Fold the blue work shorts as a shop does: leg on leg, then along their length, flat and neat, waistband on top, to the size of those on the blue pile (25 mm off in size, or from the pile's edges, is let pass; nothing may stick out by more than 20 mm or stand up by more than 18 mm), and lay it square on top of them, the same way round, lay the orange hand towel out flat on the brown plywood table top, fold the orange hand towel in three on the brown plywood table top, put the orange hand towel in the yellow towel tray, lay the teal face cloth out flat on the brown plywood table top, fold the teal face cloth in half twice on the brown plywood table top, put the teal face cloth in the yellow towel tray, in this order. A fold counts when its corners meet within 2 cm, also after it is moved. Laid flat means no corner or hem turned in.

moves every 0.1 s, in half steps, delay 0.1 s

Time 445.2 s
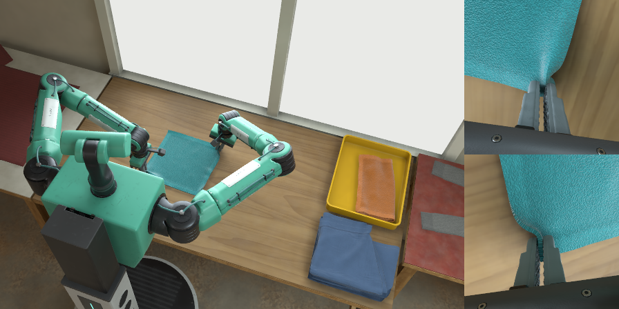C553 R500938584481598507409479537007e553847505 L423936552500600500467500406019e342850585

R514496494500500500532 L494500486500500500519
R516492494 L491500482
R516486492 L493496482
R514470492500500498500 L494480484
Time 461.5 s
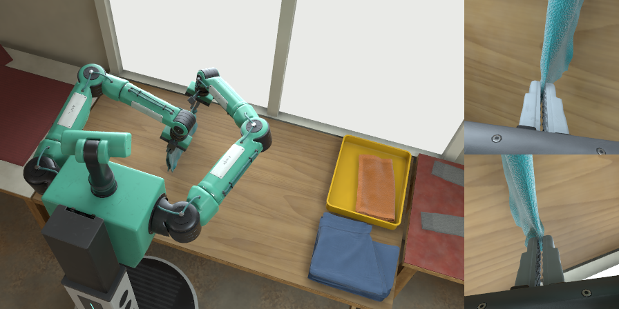C553 R472901612469594511411467531004e533838524 L452901554468594510589533469004e384832580

hold
hold
hold
hold
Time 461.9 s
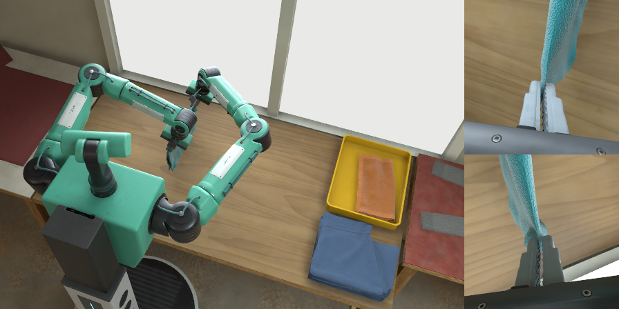C553 R472901613468594511411466531004e533839524 L452901555467594512589535469004e384832580

hold
L498500500
hold
hold
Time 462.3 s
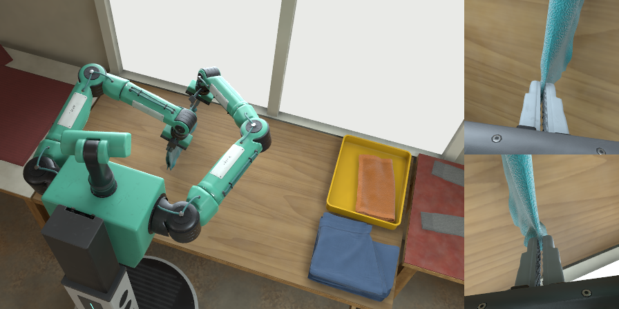C553 R472901613468594511411466531004e533839524 L452901555467594512589535469004e384832580

hold
hold
hold
hold
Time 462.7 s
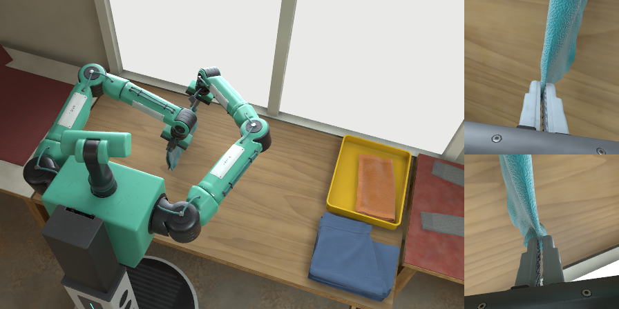C553 R472901613468594511411466531004e533839524 L452901555467594511589535469004e384832580

hold
hold
hold
hold
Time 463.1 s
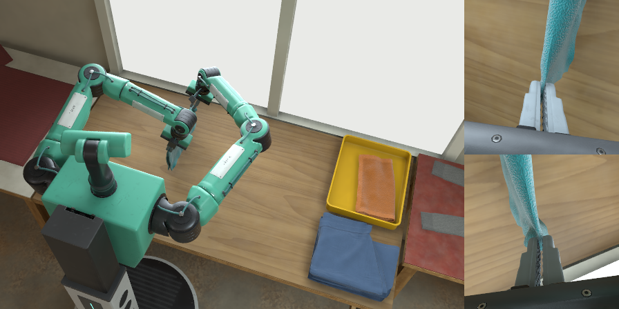C553 R472901613468594511411466531004e533839524 L452901555467594511589535469004e384832580

hold
hold
hold
hold
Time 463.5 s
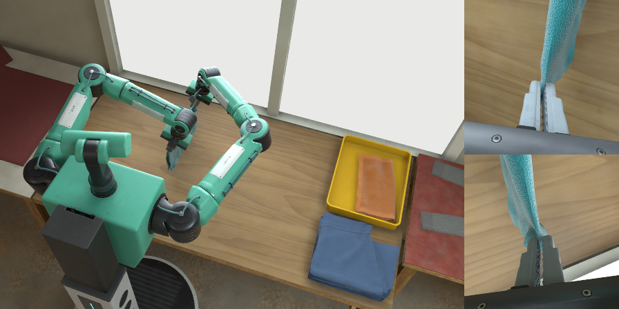C553 R472901613468594511411466531004e533839524 L452901555467594511589535469004e384832580

hold
hold
hold
hold
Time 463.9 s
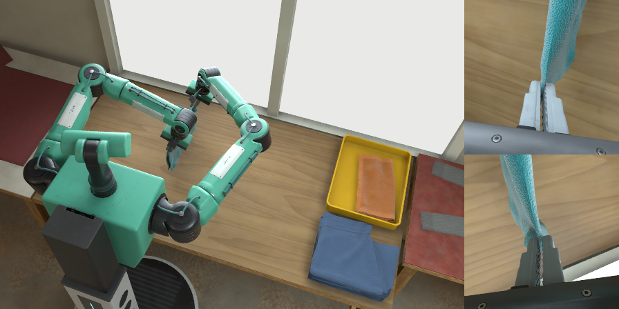C553 R472901613468594511411466531004e533839524 L452901555467594511589535469004e384832580

hold
hold
hold
hold
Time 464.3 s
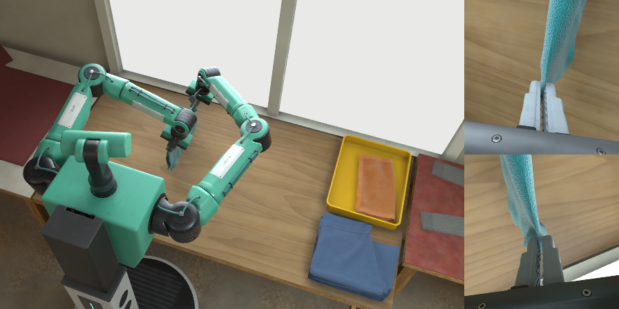C553 R472901613468594511411466531004e533839524 L452901555467594511589535469004e384832580

hold
hold
hold
hold
hold
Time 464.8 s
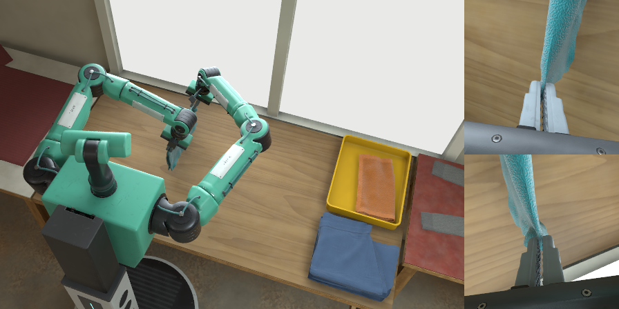C553 R472901613468594511411466531004e533839524 L452901555467594511589535469004e384832580

hold
hold
R502500496 L502500498
R506504496 L506504496
R512512494 L512510492
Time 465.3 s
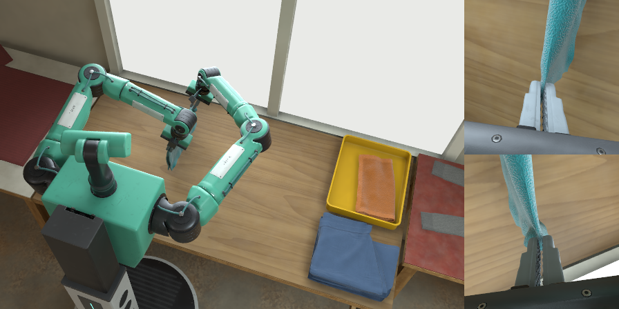C553 R472901612468594511411466531004e533839523 L452902555467594511589535469004e385833580

R518518491 L518518489
R526526487500502500500 L526524489
R532530487 L532530485
R534534485498500498500 L534534483500502498500
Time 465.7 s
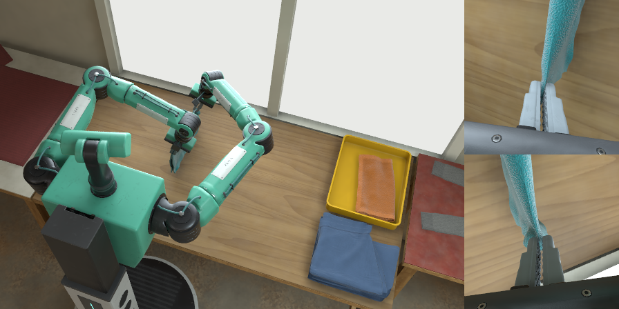C553 R477906611468594512411466532004e537842521 L457906553467594511589535469004e391836578

R536534485498500496500 L534534485498502496500
R534534485498500496500 L534534487498500494500e526522491
R534534485498500496500 L534534485498500494500
R534534485498500494500 L534534485500500494500
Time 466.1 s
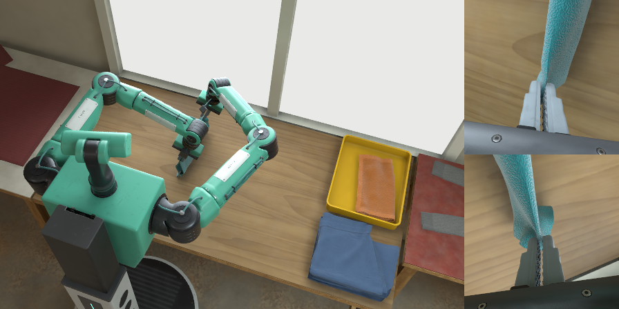C553 R484914608470595510411468532004e540845518 L465914550470595510589532468004e398841576

R536534483500500494500 L534536485500500494500
R534534483500500494500e508508494 L534534485498500494500
R536532485498500494500 L536534485498500494500
R536532485496500490500 L536532485498500492500
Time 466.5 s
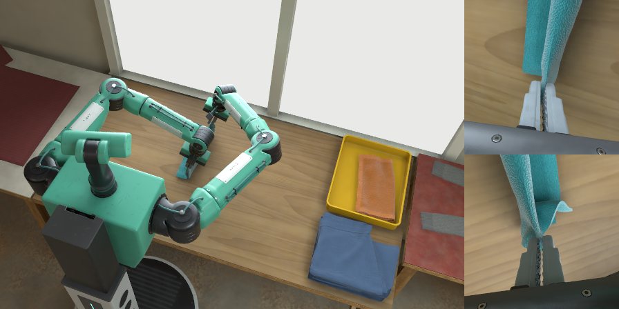C553 R493922605474596509410472532004e543847516 L473922547474596509590528468004e404848573

R538532483496500488500 L538532485496500488500e520522491
R538532483496500488500 L538532483496500486500
R540530485496500488500 L540530483496500486500
R540530483496500486500 L540532483496500486500
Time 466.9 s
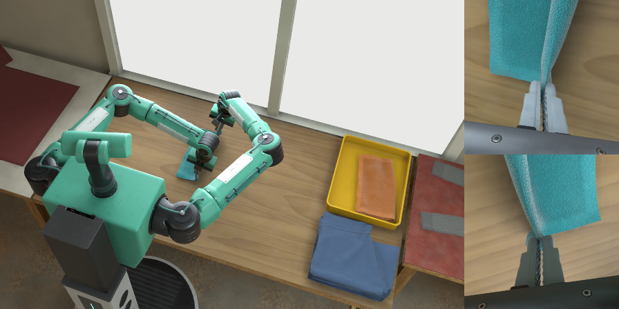C553 R501929602481598506408480533004e544848515 L481929544481598507592520467004e408853571

R540528483496500484500 L540530485496500484500
R534524485494500484500 L534524485496500484500
R528516487494500484500 L528516487494500484500
R518510491496500488500 L518510491496500486500
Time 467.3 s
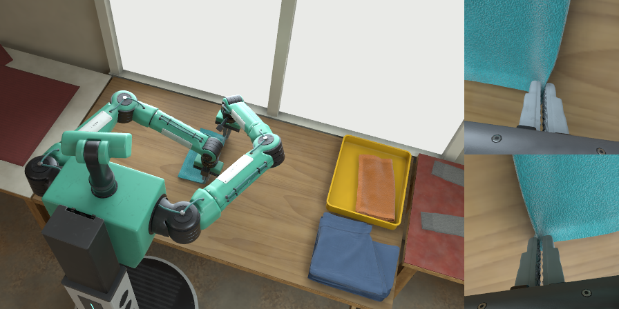C553 R509935600492600502406491533004e543848515 L490935542491600503594510467004e409858570

R510504494498500492500 L510506496498500490500
R504500496
hold
L498498498
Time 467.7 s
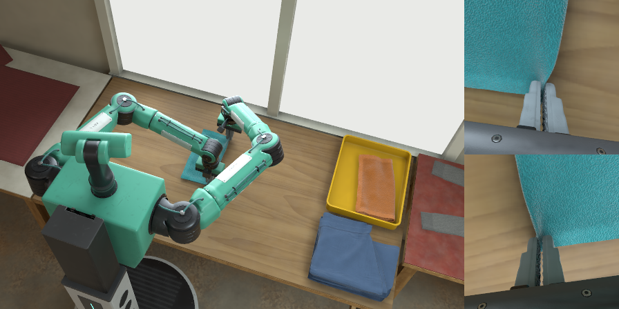C553 R512936599496600501406496534004e543848515 L492936541496600502594504466004e409859570

hold
hold
hold
R496498500
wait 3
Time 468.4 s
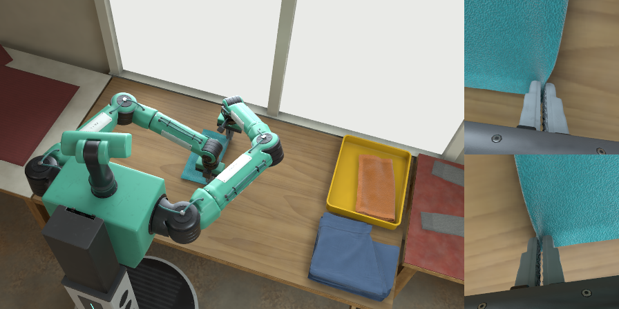C553 R512936599496600501406496534004e543848516 L492937541496600502594504466004e409859570

R494494500 L496494500498500498500
R490488502500500498500 L492488500
R482478505 L484478504498500496500
R478468505500500496500 L478470507
R478458505500500496500 L476458507498500496500e474476517
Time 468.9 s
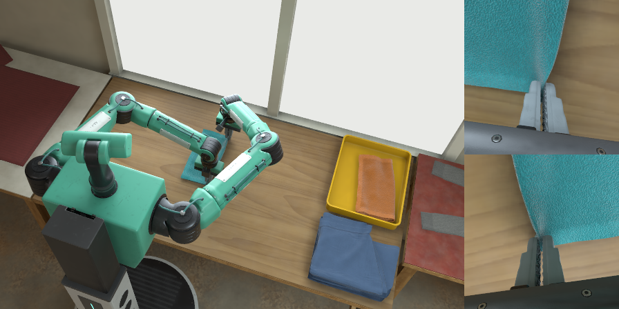C553 R509934600497600501406497534004e542845517 L490934542498600500594502466004e405858572

R480450505498498494500 L480448505498498494500e472472517
R488442502 L490442502498498494500e478474513
R496440498498500494500 L496440500498500494500e488472508
R504436498498500494500 L502440496
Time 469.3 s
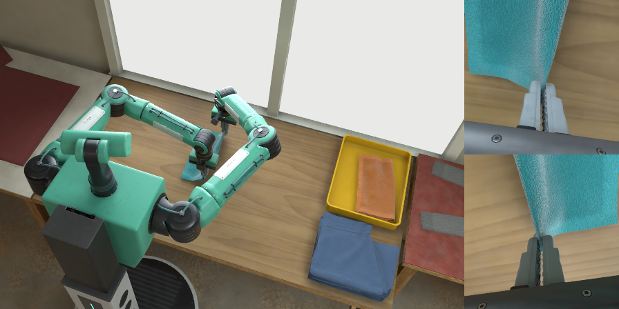C553 R506923600501600500406501533004e540839518 L487923543501600499594498467004e400851575

R506438496498500494500 L506438496498500494500
R508436496498500494500 L510438496498500494500
R512444492498500494500 L512446494498500494500
R522450489496500492500 L524450489496500492500
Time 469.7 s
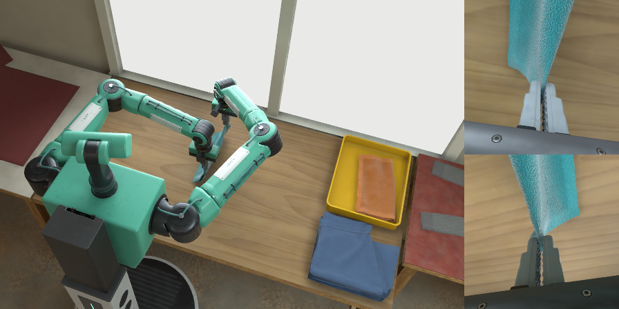C553 R508910600505600498406505533004e540832516 L489910542505600498594495467004e400846575

R532456487496500490500 L532456487496500488500
R534464485496500490500 L534464485498500490500
R532472487498500492500 L530472487498500492500
R524482489 L524482489498500494500
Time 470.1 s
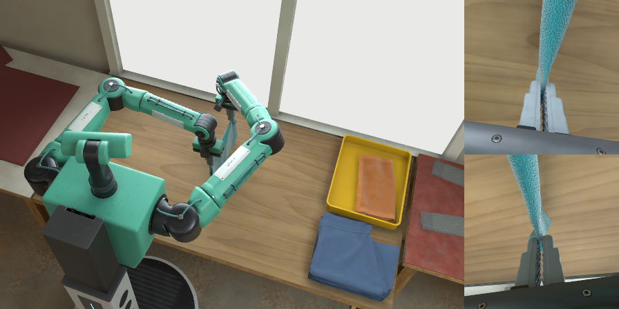C553 R515902597511599496406512533004e542828513 L496902539511599496594488467004e403844573

R514488494500500496500 L514490494
L504494496500500496500
R498496498
hold
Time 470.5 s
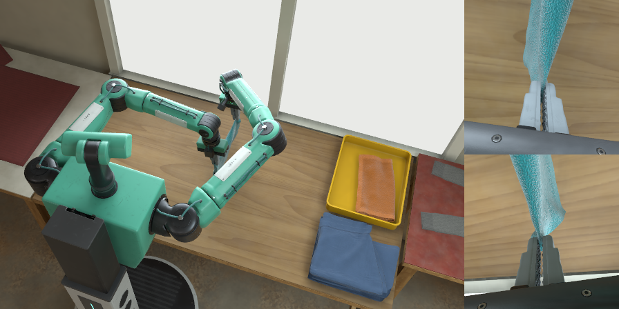C553 R518900597514599496407514533004e542827512 L499900538514599495593485467004e404844573

hold
hold
hold
hold
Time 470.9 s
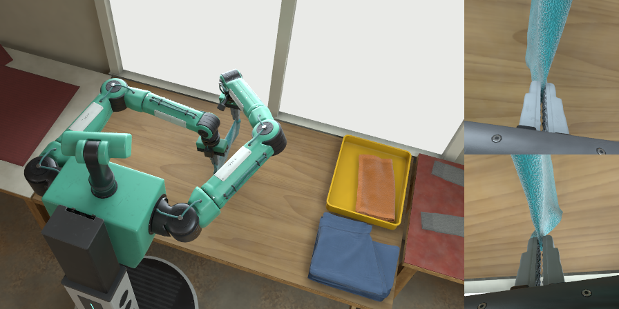C553 R518900596514599496407514533004e542827512 L499900538514599495593485467004e404844573

hold
hold
hold
hold
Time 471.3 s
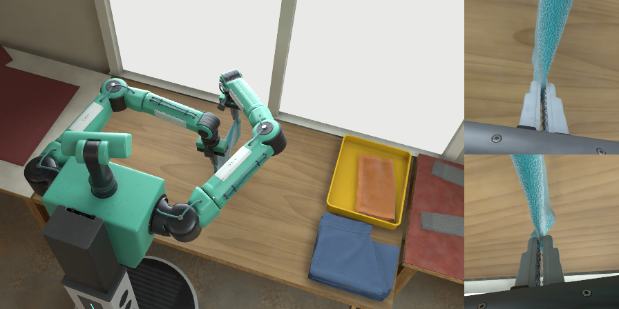C553 R518900596514599496407514533004e542827512 L498900538514599495593485467004e404844573

hold
hold
hold
hold
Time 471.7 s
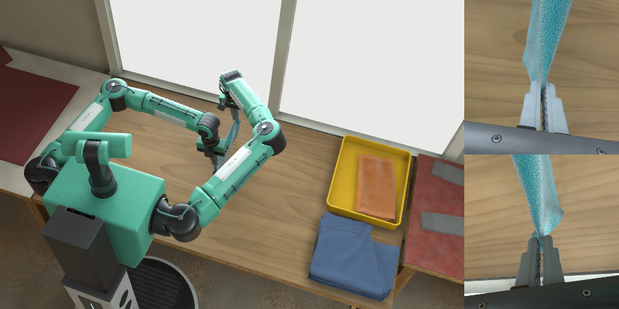C553 R518900596514599496407514533004e542827512 L498900538514599495593485467004e404844573

hold
R494500500 L496502500
R490504500 L492506500500500500500
R484512502e488504514 L484514502e490502506
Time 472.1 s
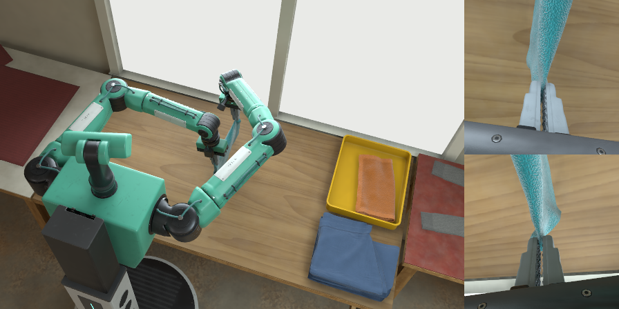C553 R518901597514599496407514533004e542827513 L498901539514599495593485467004e403844573

R478518505498500500500 L478520505
R470526509 L470526509500500500500
R466534511 L464534511
R462536511 L462536513
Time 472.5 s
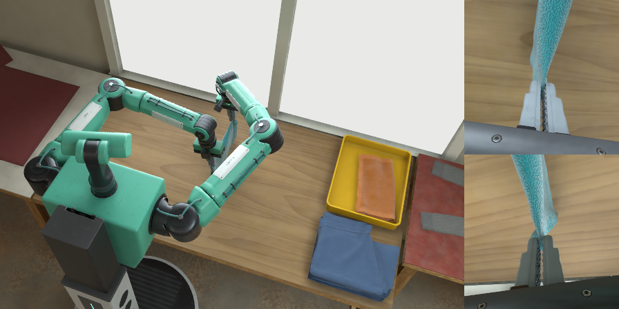C553 R513906598513599495407514533004e539830517 L494906540513599495593486467004e399846576

R462536511502500502500 L460536511
R460534511 L460536511500500502500
R462534511 L462534511
R462534511 L462536511
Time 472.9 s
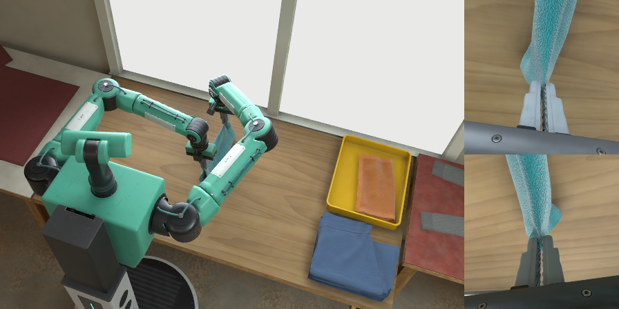C553 R505914601512599495406513533004e534834521 L486914543512599495594487467004e392851579

R460536513500500502500 L460536513502500500500
R458534513 L458534513502500502500
R458532513502500502500 L458532513e466510511
R458532511502500502500 L458532511500500502500
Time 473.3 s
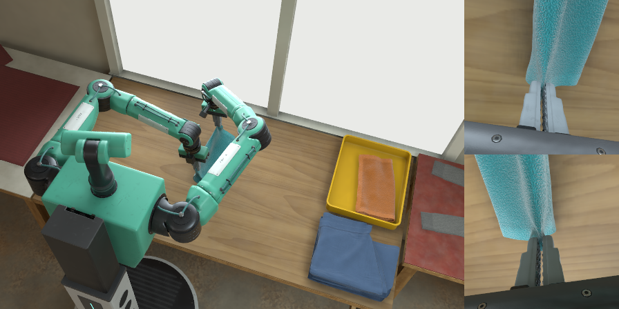C553 R497922604511599495406512533004e529839526 L477922546511599496594488467004e385854581

R460532513502500504500 L458532513502500504500
R458532513502500504500 L458534513502500504500
R458532513502500504500 L458532513502500504500
R456530513502500506500 L456530513502500506500
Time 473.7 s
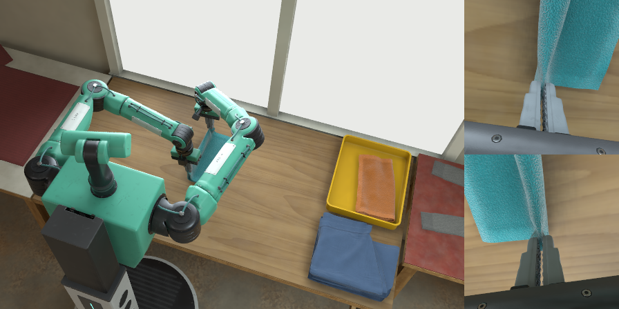C553 R489929607509600497406509533004e524845530 L469929549509600497594491467004e378856583

R456528513504500506500 L458528513502500506500
R462522511504500506500 L462524511502500508500
R470516509502500508500 L468518509502500508500
R480510505502500506500 L480510507502500506500
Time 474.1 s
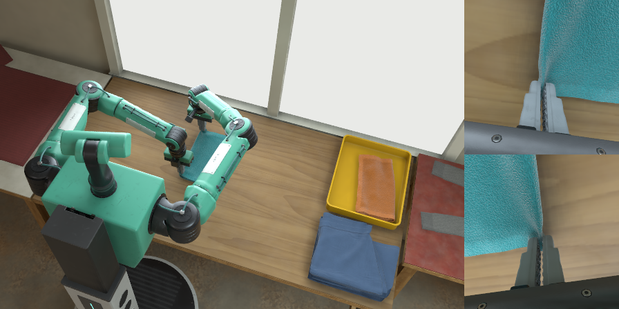C553 R480935610504600498406504533004e520849532 L461935552504600498594496467004e374858583

R488506502502500504500 L488506504502500504500
R492500500 L492502500e502492500
L496498498e502494500
hold
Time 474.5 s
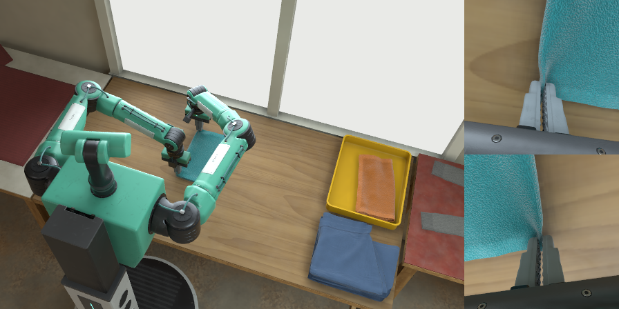C553 R478936611501600499406502533004e519850533 L458937553502600499594498467004e374857584

hold
hold
R500498498
R502498498
hold
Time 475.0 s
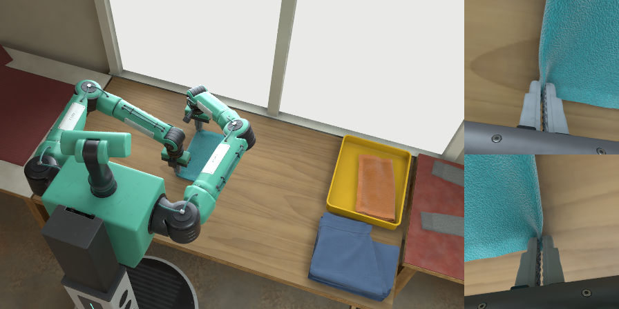C553 R478936611501600499406502533004e519850533 L458936552502600499594498467004e374857584

hold
hold
R502494496 L502494498
R506488496 L506488496
R512476494 L510478494
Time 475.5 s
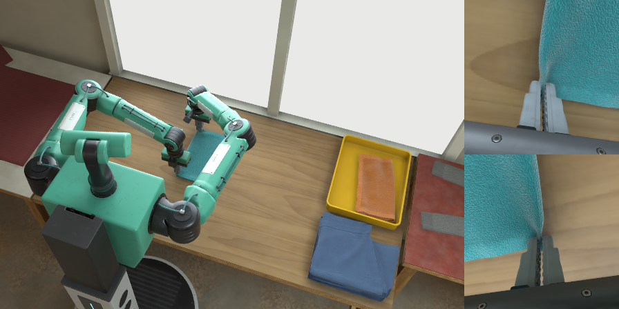C553 R479935610501600499406502533004e520850532 L459935552502600499594498467004e374857584

R514466492 L512468494502500502500
R512456494502500502500 L512456494502500504500
R508448494502500506500e516472490 L510446494502500504500
R498438500504500516500 L500438498502500508500
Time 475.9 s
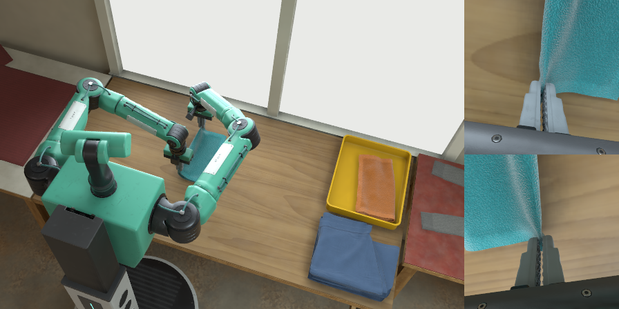C553 R481927609499600500406499533004e524844530 L462927551500600500594500467004e377852583

R486436502509500524500 L486438502504500512500
R476436507511502528500 L476436507504500514500
R470436509511500528500 L468438511506500516500e496448498
R466444511511500528500 L464446513506500516500
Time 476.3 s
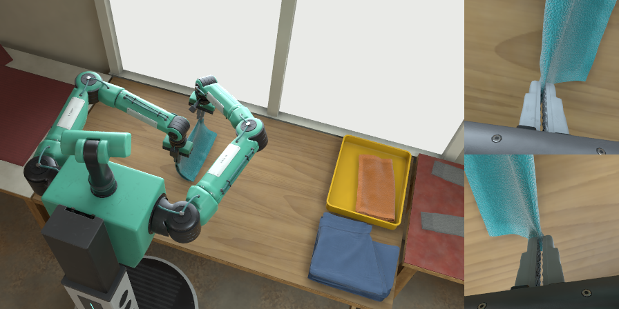C553 R477914611481598507408480532004e530841525 L457914553491600504594510467004e377842583

R462454511511500530500 L462454513504500516500
R460468511511500532500 L460464511504500516500
R458476515511500532500 L458472513504500514500
R454480515511500532500 L454478513504500514500
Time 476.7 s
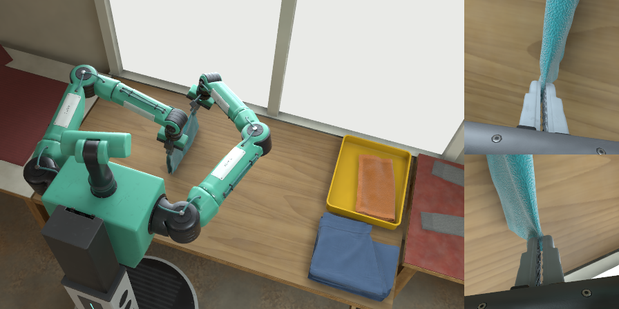C553 R469906614460590514415457530004e534845523 L449906556480598507592521468004e374836583

R450482515513500534500 L450478517506500514500
R446482518513502534500 L446480518506500514500
R443482520513502534500 L442482518504500514500
R439484520513500532500 L439486520504500514500
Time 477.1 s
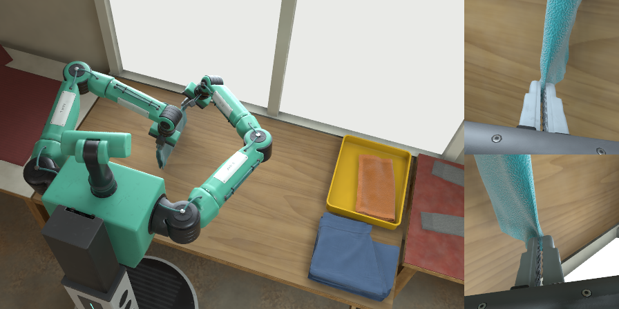C553 R458903618439576521428436526004e535854523 L438902560471595510590531468004e368832583

R439488520511500532500 L437488522504500514500e464482501
R444490518511500528500 L445492520504500512500
R454492513509500522500 L454494515504500510500
R468494509506500514500 L468496507502500508500
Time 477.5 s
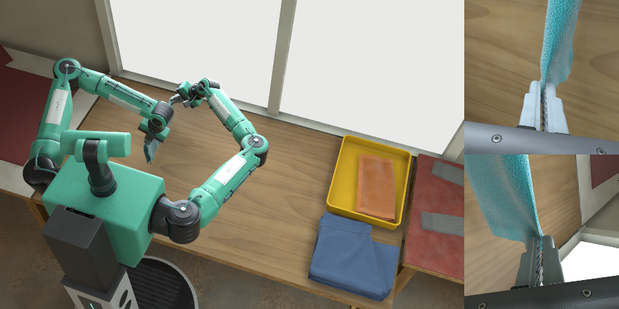C553 R447901621425561526442421520004e531863524 L427901564464592513587539469004e361829583

R482494507504500510500 L480496505
R492496500 L490498502502500502500
L498498500502500502500
L500498498
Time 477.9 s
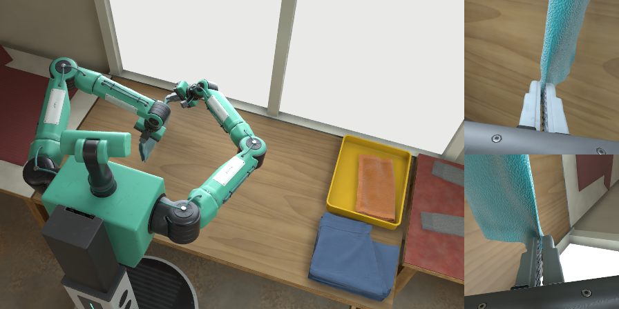C553 R444900623423557527446418519004e530865524 L424900565462591514586541470004e359829583

hold
hold
hold
hold
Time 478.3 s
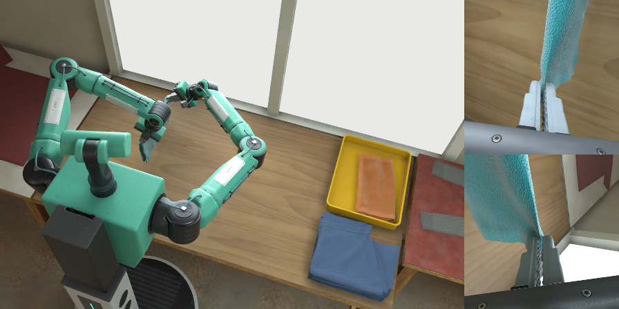C553 R444900622423557527446418519004e530865524 L424900565461591514586541470004e359829583

hold
hold
hold
hold
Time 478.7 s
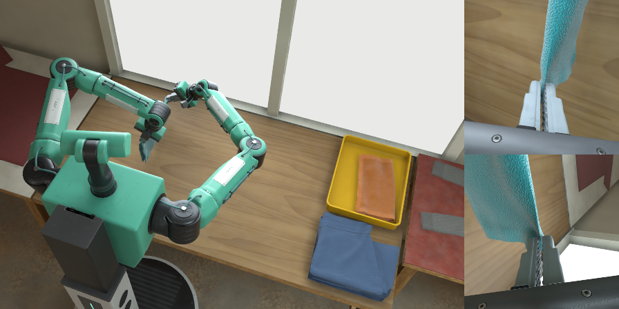C553 R444900622423558527446418519004e530865524 L424900565461591514586541470004e359829583

hold
hold
hold
hold
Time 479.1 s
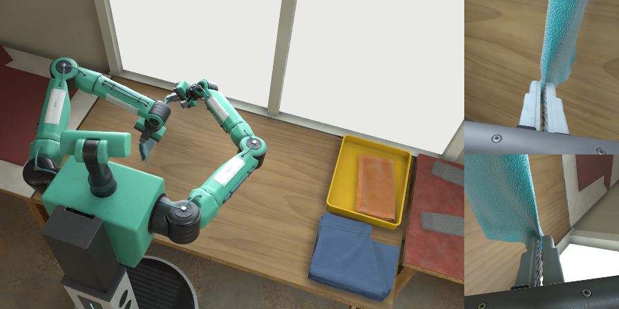C553 R444900622423558527446418519004e530865524 L424900565461591514586541470004e359829583

hold
hold
hold
hold
R502502496 L502502496
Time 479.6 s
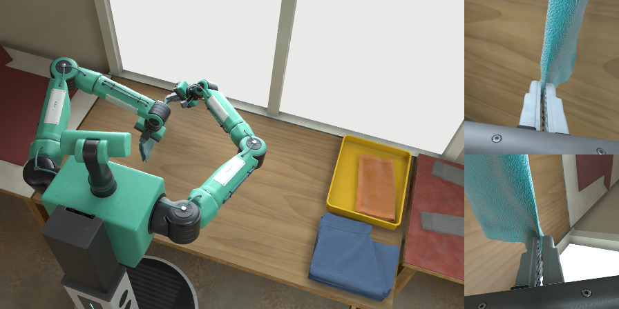C553 R444900622423558527446418519004e530865524 L424900565461591514586541470004e359829583

R506506496 L506506494
R512512494 L512512494
R518518491 L518518491
R526526487 L526528487
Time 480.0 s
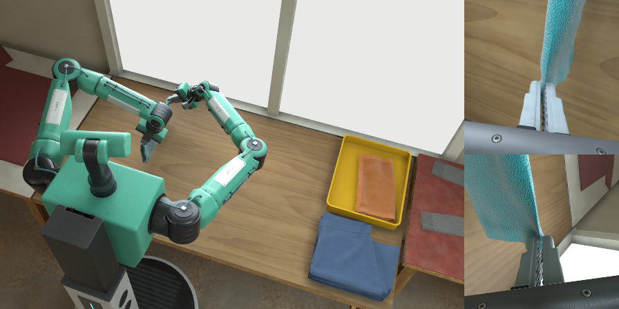C553 R447903622423558527446418519004e532867523 L427903564461591514586541470004e362830583

R532532485500502500500 L534532485
R534536485 L536534485
R536536485 L536534485
R534536485 L536534485
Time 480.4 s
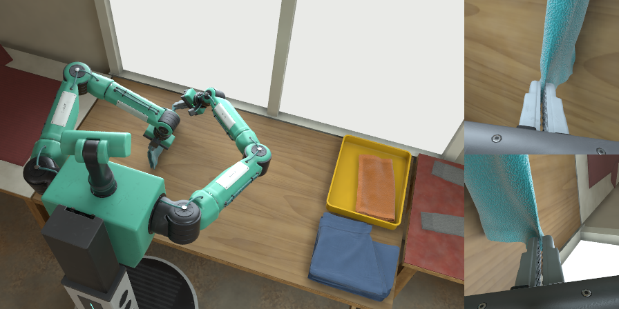C553 R454911619423557528446418520004e536871519 L434911561461591514586541470004e371835583

R536534485500500498500 L534536485
R536534483 L534534485
R536532483500500498500 L536534483e540520493
R536532483500500496500 L538532485500500498500e542522491
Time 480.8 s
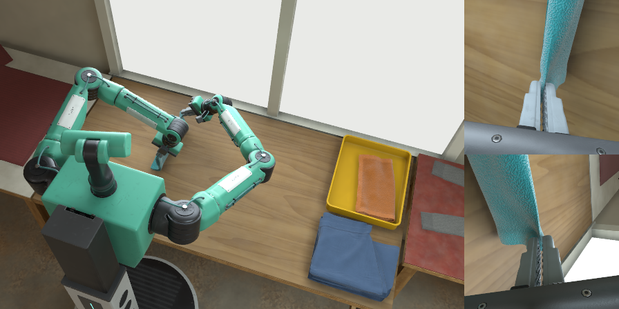C553 R462919616424558528445419520004e539875515 L442918558461591514586541470004e381841582

R536532483498500494500 L538532483e538522491
R540532483496500490500 L538532483500500496500
R544532483494500484500 L542532483498500494500
R544530483493500482500 L544532483498500494500
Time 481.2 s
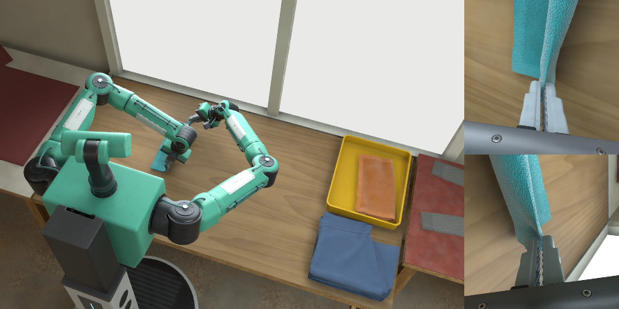C553 R471926613428564526440423522004e542875512 L451926555464592513587539469004e389846580

R542530483493500482500 L542532483498500494500
R538528483493500480500 L538528483498500492500
R532522487491498478500 L532524487498500490500
R526516489491498474500e493468518 L526518489496500486500
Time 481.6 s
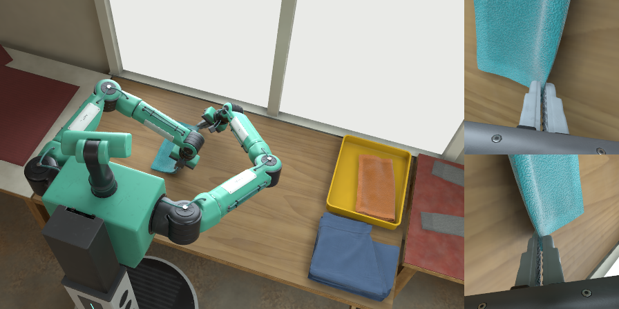C553 R479932610438575522429434525004e544872511 L460932552468594511589534469004e395851578

R522516489489500472500e491462520 L522516489494500484500
R516510492491500474500 L518510491496500484500
R512506494493500478500 L512508494498500488500
R508502494496500484500 L508504496498500492500
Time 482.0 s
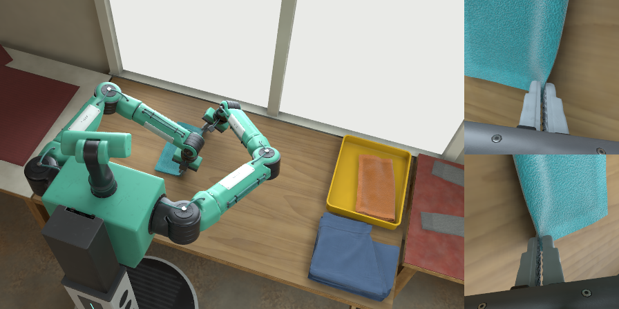C553 R484935609452586517419449529004e543864514 L464935551478597508592524468004e393854578

R502500496496500492500 L504502496498500494500
R500500498498500496500
hold
hold
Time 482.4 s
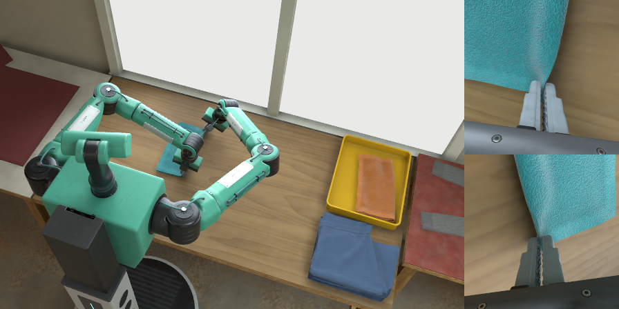C553 R484936608456588516417453529004e542863515 L465936550480598507592521468004e393855578

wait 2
R496496498
hold
R496496500
R496498500
hold
